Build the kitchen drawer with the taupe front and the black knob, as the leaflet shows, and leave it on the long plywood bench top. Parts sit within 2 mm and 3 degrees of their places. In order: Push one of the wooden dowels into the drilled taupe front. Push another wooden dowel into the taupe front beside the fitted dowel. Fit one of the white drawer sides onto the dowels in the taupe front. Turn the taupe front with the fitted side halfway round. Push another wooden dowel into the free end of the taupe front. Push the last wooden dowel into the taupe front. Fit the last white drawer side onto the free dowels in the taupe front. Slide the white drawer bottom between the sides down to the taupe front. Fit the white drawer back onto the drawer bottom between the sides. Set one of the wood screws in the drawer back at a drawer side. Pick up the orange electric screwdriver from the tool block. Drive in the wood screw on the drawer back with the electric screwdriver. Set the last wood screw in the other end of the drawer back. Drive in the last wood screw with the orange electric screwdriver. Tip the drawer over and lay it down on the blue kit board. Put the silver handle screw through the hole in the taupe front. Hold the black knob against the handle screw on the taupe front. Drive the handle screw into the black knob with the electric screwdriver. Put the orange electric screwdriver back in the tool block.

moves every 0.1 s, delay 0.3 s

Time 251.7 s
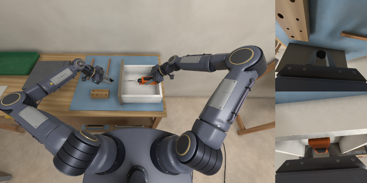C560 R513668365431573499501499400042e591575317 L456671366568573504493502600030e378614296 E500560

hold
hold
hold
hold
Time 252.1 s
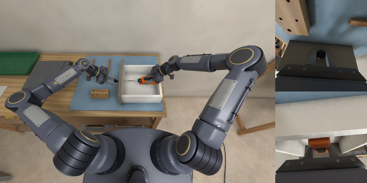C560 R513668365431573499501499400042e591575317 L462670365571570500499500600030e379617299 E500560

R500503499501500500500 L504499500500501501500
R500506499 L508499500500502501500
R499505499 L509499500
R498501499 L508499499500501500500
R496498499 L507499498
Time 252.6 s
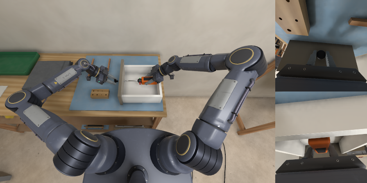C560 R513668365431573499501500400042e591576318 L463670365571571500500500600030e380617300 E500560

R496497499 L505499499
R496497498 L503499499
R496497498
R496498498 L503498498
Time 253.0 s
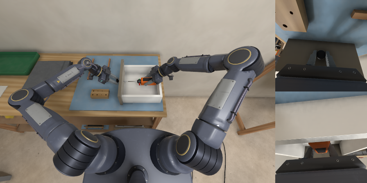C560 R512670365431573500501500400042e590577319 L466670365570571498502501600030e381617302 E500560

L503497498
hold
L503499498
L503500498
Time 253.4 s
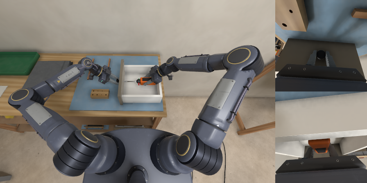C560 R511670365432573500500500400042e590576319 L467670365570571499502501600030e382617302 E500560

L503500498
L503500499
L503501500
hold
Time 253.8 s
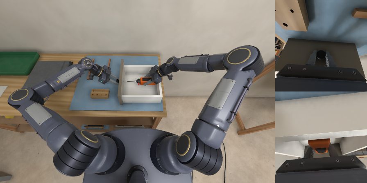C560 R511670365432573500500500400042e590576319 L467670365570571498502501600030e381617302 E500560

R497498498500500501500 L502499501
hold
L503498500
L503497499501500500500
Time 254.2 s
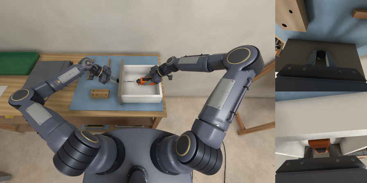C560 R511670365432573500500500400042e589576319 L467670365570571498502501600030e382617302 E500560

L503497499
hold
L503499498
R497499497 L504499498
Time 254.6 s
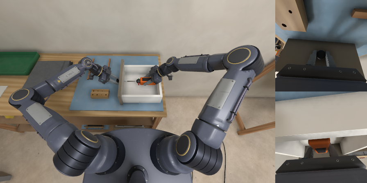C560 R511669365432573501500500400042e590576319 L466670366570572498502500600030e382617302 E500560

R496498497 L506499498
R495498497 L508499498
R493498497 L509498497
hold
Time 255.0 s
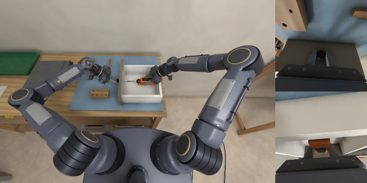C560 R511670365432573500500500400042e590576319 L467670365570572499502500600030e382616302 E500560

L508498498500501498500
R492498497
hold
hold
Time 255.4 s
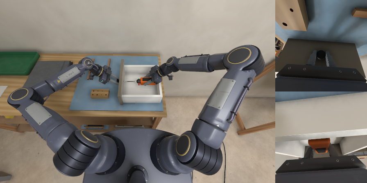C560 R512669365432573500500500400042e590575318 L467670365569572499501500600030e382616302 E500560

hold
hold
hold
hold
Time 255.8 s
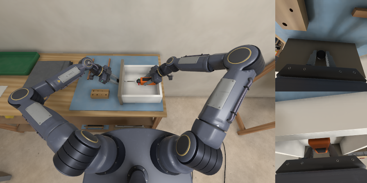C560 R511669365432574501500500400042e589575318 L467670365569572499502500600030e382616302 E500560

hold
R492499497
hold
hold
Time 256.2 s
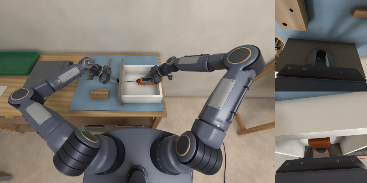C560 R511669365432573501500501400042e589575318 L467670365569572499502500600030e382616302 E500560

R492498497
hold
hold
hold
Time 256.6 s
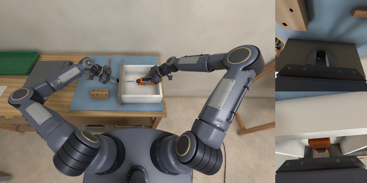C560 R511669365432573501500501400042e589575318 L467670365569572499502500600030e382616302 E500560

hold
hold
hold
hold
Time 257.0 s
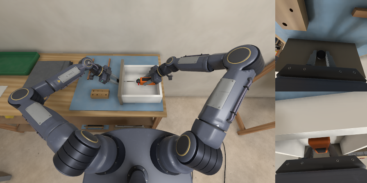C560 R511669365432574501500501400042e589575318 L467670365569572499502500600030e382616302 E500560

hold
hold
hold
R492498497
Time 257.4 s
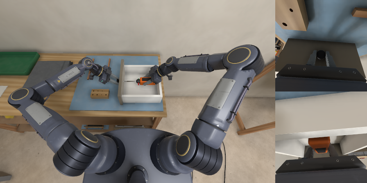C560 R511669365432574501500501400042e589575319 L467670365569572499502500600030e382616302 E500560

hold
R492498497
hold
hold
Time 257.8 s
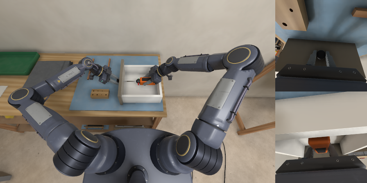C560 R511669365432574501500501400042e589575319 L467670365569572499502500600030e382616302 E500560

R492498496
hold
hold
R492499497
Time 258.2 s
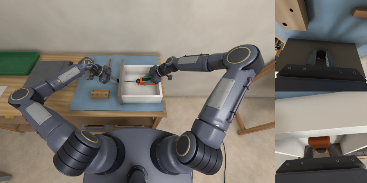C560 R511669365432574501500501400042e589575319 L467670365569572499502500600030e382616302 E500560

hold
hold
hold
hold
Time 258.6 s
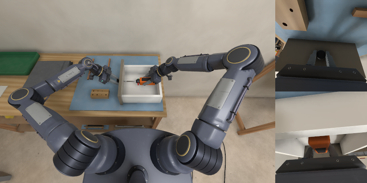C560 R510669365432574501499501400042e589575319 L467670365569572498502500600030e382616302 E500560

R492498497
hold
hold
hold
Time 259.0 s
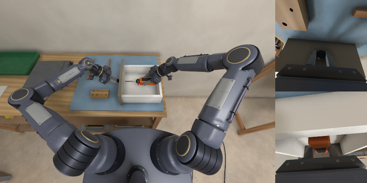C560 R510669365432573501499501400042e589575319 L467670365569572499501501600030e382616302 E500560

hold
R491498496 L508498498
R490498495 L509497498
Re499507504
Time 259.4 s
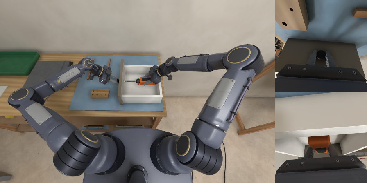C560 R510669365432574501500502400042e589575319 L467670365570572499501501600030e382616302 E500560

hold
hold
hold
R495499497499499501500 L505498499501501499500
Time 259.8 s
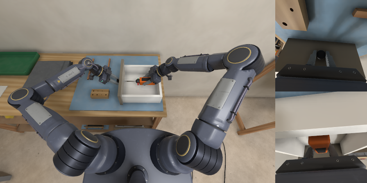C560 R510669365433574502499502400042e589575318 L467670365569572499501501600030e382616302 E500560

R499498497 L501499499500500500520
R503494498500499500500 L500499499
R505487499 L499497500
R504474499501499501500 L491490500
R504466499 L482481499
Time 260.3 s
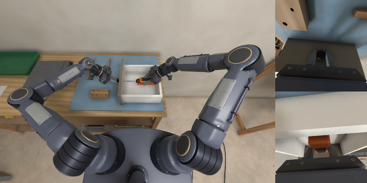C560 R511669365433574502499502400042e589575318 L467670365569572499500501600031e382616302 E500560

R501462499 L478476496
R501463500501499500500 L477474492
R504475506505495498500 L478472483
R506485512510490496500 L478468475
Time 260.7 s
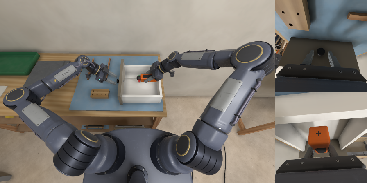C560 R512658365433574502500502400042e590569314 L462665365569572499501501600050e380614300 E500560

R508490515513487495500 L478466470
R508491515513487495500 L478467468
R508491515513487495500 L477467468
R508491516514487495500 L477466468
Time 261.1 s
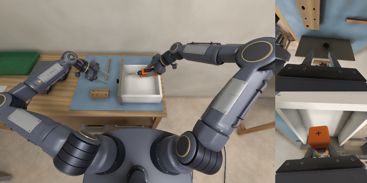C560 R514648369436576503510512401042e588563310 L452652357569572499501501600050e375606291 E500560

R508490516514486495500 L478466468
R508490515513487495500 L478466468
R508490516513487495500e501504504 L477466468
R509491516514487495500 L479468470
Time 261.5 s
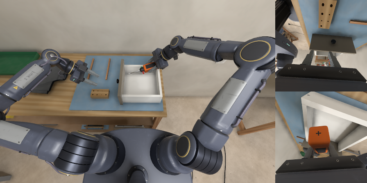C560 R517645376441580506531529410042e587563311 L442638344569572499500501600050e370597275 E500560

R509491516514487495500 L488480481
R508491515513487495500 L496493493
R508490516513487495500 L500499499
R508490516513487495500
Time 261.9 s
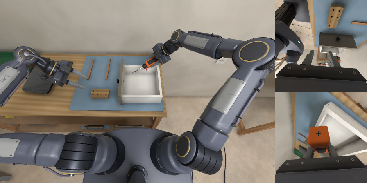C560 R520642383445583511550543425042e587564312 L433625332569572499500501600050e369590259 E500560

R508489515513487495500
R507490515513487495500
R508490516514487495500
R508490516514487495500
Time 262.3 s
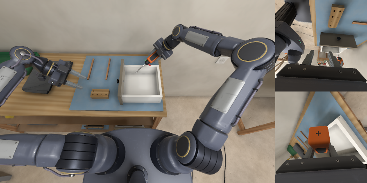C560 R523638390449585516567551446042e587565313 L432624331569572499501501600050e369590257 E500560

R508490516513487495500
R507489516513487495500
R507489516514487495500
R508489515514487495500
